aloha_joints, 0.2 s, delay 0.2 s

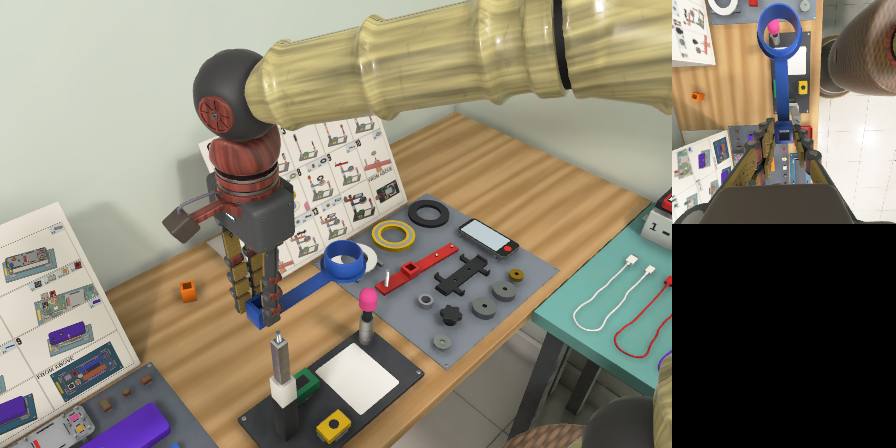R joints -25 -10 22 98 0 69 114, 443 192 278, 1 1 -100, -100 -1 -1, 27. Torso joints 63. Base. Camera 32 440 795, 57 -52 -64, -67 -74 0
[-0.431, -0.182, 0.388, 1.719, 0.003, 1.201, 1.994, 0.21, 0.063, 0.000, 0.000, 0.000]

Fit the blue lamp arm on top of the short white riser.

[-0.442, -0.229, 0.392, 1.767, 0.007, 1.209, 2.006, 0.14, 0.063, 0.000, 0.000, 0.000]
